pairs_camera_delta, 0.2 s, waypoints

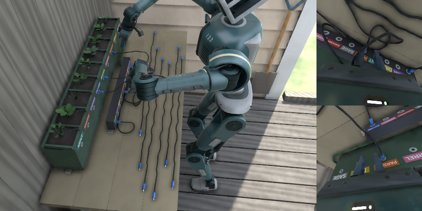R -199 -356 1580, -28 55 79, -27 74 -61, 26. L -147 -89 1479, -31 47 83, 4 88 -48, 25. Base. Camera 1961, -1 -65 -76

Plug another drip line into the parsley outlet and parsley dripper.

R: position x=+30 y=-25 z=+29 rotation rx=+0.1 ry=+6.2 rz=+6.9 | L: position x=+16 y=+5 z=-17 rotation rx=-1.1 ry=-5.9 rz=-7.5 grip=+1 | base forward=+0 left=+0 turn_left=+0.0
